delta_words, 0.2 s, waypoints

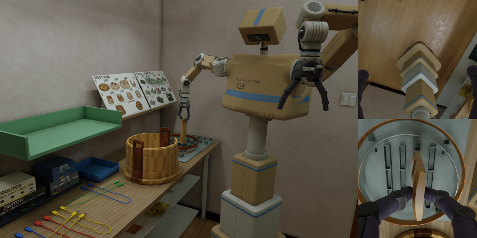R 50 484 1963, 0 100 0, 87 0 -49, 7, tips 0 -12 145, 0 12 146. L 419 155 859, 0 100 0, -100 0 5, 126, tips 0 75 146, 0 -74 147. Base. Camera 716, 1 24 97, 100 -2 0

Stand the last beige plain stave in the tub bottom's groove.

R left 14 up 36 near 44 cw 3 close 7t500530481i500457468 L right 0 tipaway 0 B500500500
